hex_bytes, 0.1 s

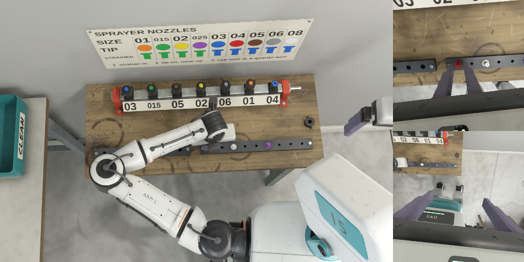R 394 905 230, 0 100 0, 100 0 -6, 128. L 35 1349 296, 0 100 -1, 99 0 13, 26. Base. Camera 1399, -1 97 25, 100 1 0

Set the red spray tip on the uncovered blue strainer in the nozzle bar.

8008008008008008000007F77FE82C800800800CB5800800800
